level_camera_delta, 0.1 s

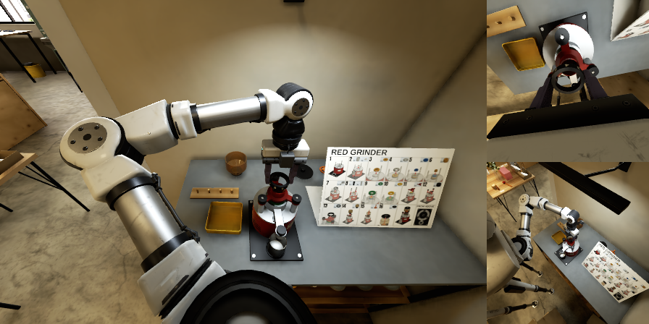R 104 381 329, 0 99 -11, 100 0 0, 57. Base. Head 4 44. Camera 628, 0 69 72, 100 0 0

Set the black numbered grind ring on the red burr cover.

R506513502500500500490 B500500500
